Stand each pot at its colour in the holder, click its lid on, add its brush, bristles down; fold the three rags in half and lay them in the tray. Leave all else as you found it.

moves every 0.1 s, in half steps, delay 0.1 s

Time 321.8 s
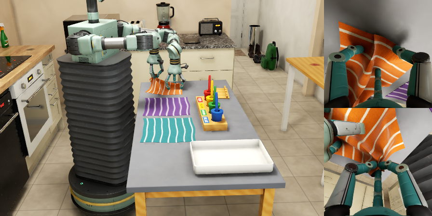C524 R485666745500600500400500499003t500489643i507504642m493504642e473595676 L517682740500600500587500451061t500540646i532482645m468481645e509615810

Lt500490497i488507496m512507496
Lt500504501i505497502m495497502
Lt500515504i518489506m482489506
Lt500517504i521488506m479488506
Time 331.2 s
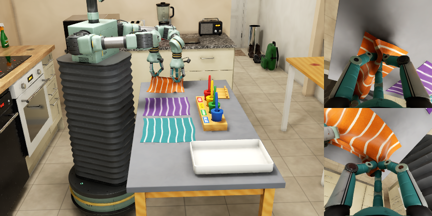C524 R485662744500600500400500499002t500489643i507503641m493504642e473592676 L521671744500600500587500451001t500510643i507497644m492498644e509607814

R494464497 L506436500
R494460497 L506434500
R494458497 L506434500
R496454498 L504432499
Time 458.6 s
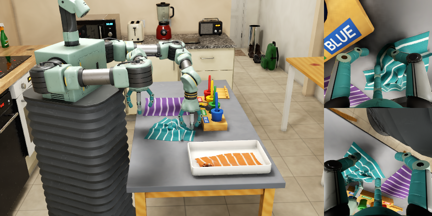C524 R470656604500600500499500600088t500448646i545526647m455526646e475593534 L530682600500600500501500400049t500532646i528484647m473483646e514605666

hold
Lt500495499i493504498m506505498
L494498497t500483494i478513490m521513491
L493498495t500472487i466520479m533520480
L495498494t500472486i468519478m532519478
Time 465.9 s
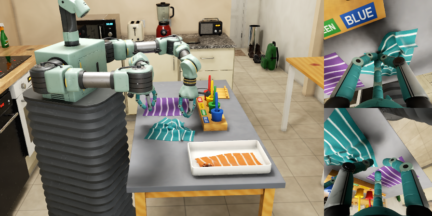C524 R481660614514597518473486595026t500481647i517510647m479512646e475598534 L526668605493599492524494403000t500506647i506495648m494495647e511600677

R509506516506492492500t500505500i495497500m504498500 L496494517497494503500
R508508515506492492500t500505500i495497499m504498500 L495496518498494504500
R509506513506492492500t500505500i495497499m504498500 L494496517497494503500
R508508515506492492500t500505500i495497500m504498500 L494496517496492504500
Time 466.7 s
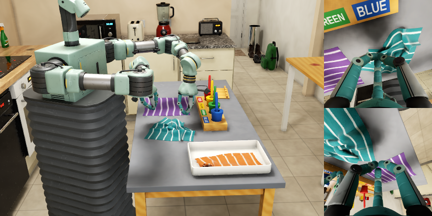C524 R485663620521594526462483591003t500493647i507504647m489506647e475603535 L525667611490599488532492406000t500507647i507496648m494496647e508601684

R508508515506492492500m505498500 L495498518497494506500
R509508516508492490500m505498500 L492498518496494504500t500496498
R508508515506492492500m505497500 L492496518496494504500
R508508515506492492500t500504498i495496497m503498498 L492496518497494503500
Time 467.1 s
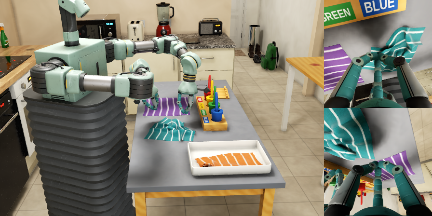C524 R487665623524592531457482588000t500493648i507505648m492505648e475605535 L524667614488598485535490407000t500507646i507496648m494496647e506601688

R508506515506492492500t500506497i493495496m505497497 L495496518497494503500
R508506515506492492500t500505497 L495498515497494503500
R506506513506492492500t500506497i493495496m505497497 L495498515497494503500
R504504507
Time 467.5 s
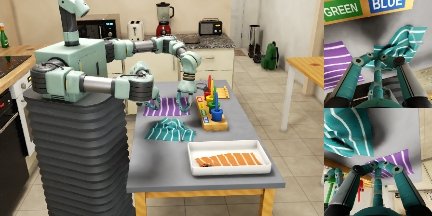C524 R489667626527590535452481586000t500494647i506504648m492504647e475608535 L524667617487598483539489408000t500507646i507496648m494496647e505602692

hold
Lm505503497
Rt500505497
Ri493496496
hold
Ri494496496
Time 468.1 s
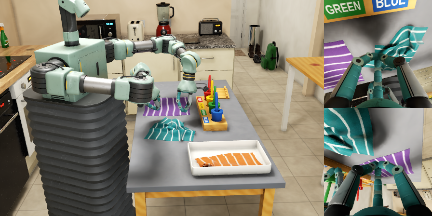C524 R489667626527589536451481585000t500493647i506504648m493504647e475608535 L524667618486598483540489409000t500507646i507496648m494496647e504602692

hold
hold
Rt500504497
hold
R496496501t500504498
Ri494497497
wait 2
R504506496 L499496499
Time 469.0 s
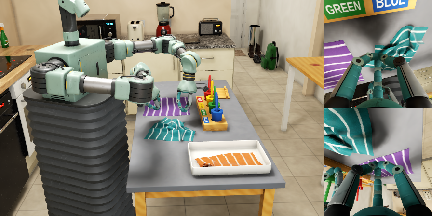C524 R489667626527589536451481585000t500493647i506504648m493504647e475608535 L524667618486598483540489409000t500507646i507496648m494496647e504602692

R513516496499500501500 L501494499
R529530493494500503500 L506490500
R539540492491498505500 L510488499t500497498
R541544492491498505500 L511488501
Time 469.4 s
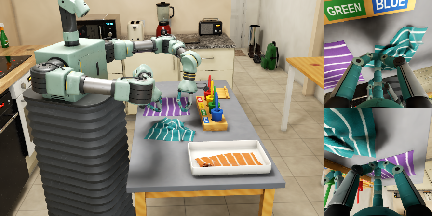C524 R493671625526591534451482585000t500493647i506504648m493504647e475610536 L525666618486598483539489409000t500507646i507496648m494496647e504601692

R537542493493498504500i495497497 L510488499
R526536496 L507490499
R514530498497500500500t500504498
R506526500 L501496499
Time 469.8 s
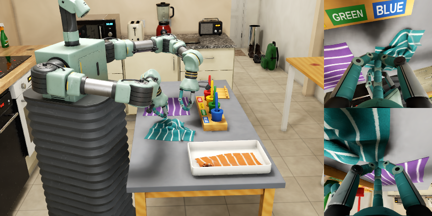C524 R499679625524592531451484585000t500493647i506504648m493504647e474614538 L527665618486598483539489409000t500507646i507496648m494496647e505601692

R503520500i495498497e497510508
R500514500
hold
Rt500510495i488493493m511494494
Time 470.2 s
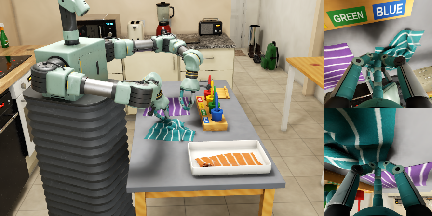C524 R499682625524592531451484586000t500494647i505504647m493504647e474615539 L527665618486598483540489409000t500507646i507496648m494496647e505600691

Rt500521487i475485480m524486481 Li494503497
Rt500530478i465479465m535480467
Rt500530477i464478463m535480465
R492498500t500530477 L496498498
R483498499 L492498494501498499500
R469498498 L485502489502498496500t500496498
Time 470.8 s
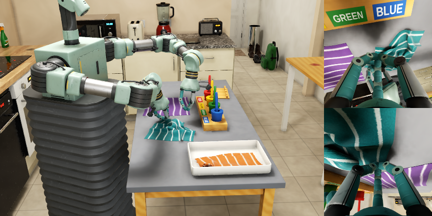C524 R499682625524592530451485586000t500496646i503505646m494503646e474615539 L527665618486598483540489409000t500507646i507496647m494496647e505600691

R453498496t500526483i469479472m530483474 L478504485505498493500
R441500494t500521488i475483480m524487482 L474510483505500493500
R434500493t500519489i477484482m521488484 L471516480505500493500
R432502491t500522486i474482478m525486480 L471524483504500496500
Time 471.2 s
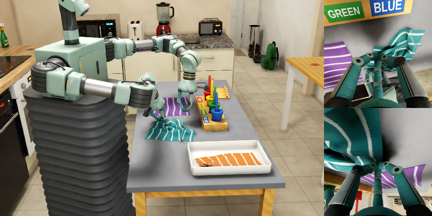C524 R492682625524592531451485586000t500496647i504505647m493504646e474616537 L524667616490598485540490409000t500507646i507496647m494496647e506601690

R432502491t500525483i471480473m528484476 L471534486
R438502491t500527481i468479469m531482472 L474536489
R448502493t500529478i465477464m534481467 L478532490
R463502495t500530476i464476462m535480465 L482520492i495503497
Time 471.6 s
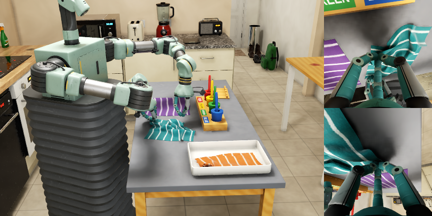C524 R482682623525592531451485586000t500496647i503505647m493504646e473616536 L520673613491599486540491409000t500507646i506496647m494496647e506604688

L490508495
R489500497t500530477
R493500498
hold
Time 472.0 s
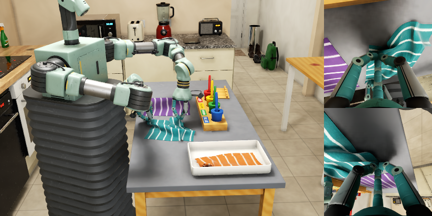C524 R479682623524592531451485586000t500496646i503505647m493504646e473617536 L519675613491599486540491409000t500507646i507496647m494496647e506605688

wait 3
L497498500
L500506500
L503516500
L503522500
L501524499t500490495i485509492m515508492
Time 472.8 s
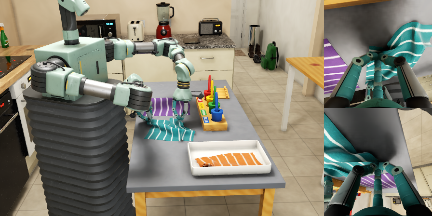C524 R479682623524592531451485586000t500496646i503505647m493504646e473617537 L519677613491599486540491409000t500507646i507496647m494496647e506606688

L499524499t500479488i471517479m529516479
L496522498t500470478i461523462m539522462
Lt500469477i460523459m539523460
hold
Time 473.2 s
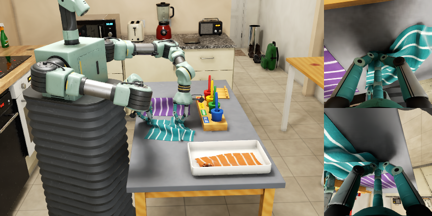C524 R479682623524592531451485586000t500496646i503505647m493504646e473617537 L520681613491599486540491409000t500506646i505497648m495497647e506608687

hold
Lm539523460
L497500500t500469478m540523460
L503500506
L511500512i460523459
L521500524t500469477m540523459
